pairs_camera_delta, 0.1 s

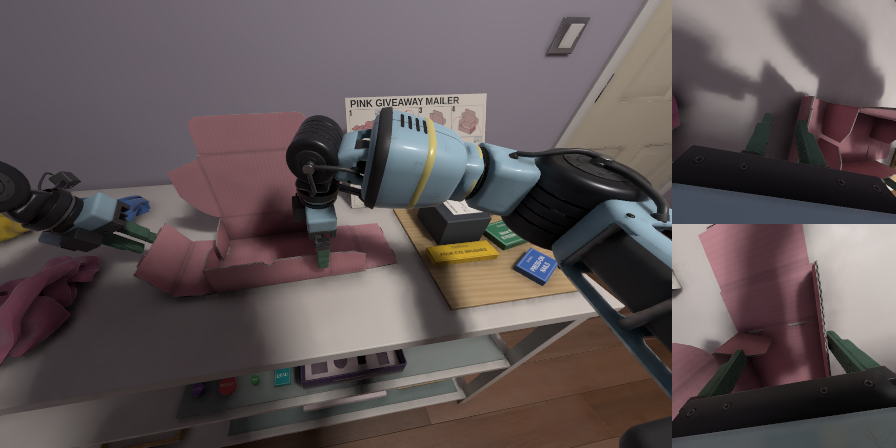R -34 29 471, -4 63 77, 16 77 -62, 110. L -391 39 459, 29 43 86, 91 -40 -11, 33. Base. Head -9 40. Camera 393, 0 -77 -64

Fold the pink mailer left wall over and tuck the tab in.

R: position x=+1 y=+12 z=+8 rotation rx=-2.9 ry=+0.4 rz=-0.7 | L: position x=+18 y=-11 z=-2 rotation rx=-3.8 ry=+1.9 rz=+0.1 grip=+10 | base forward=+0 left=+0 turn_left=+0.0 | head pan=+0.2 tilt=+0.0
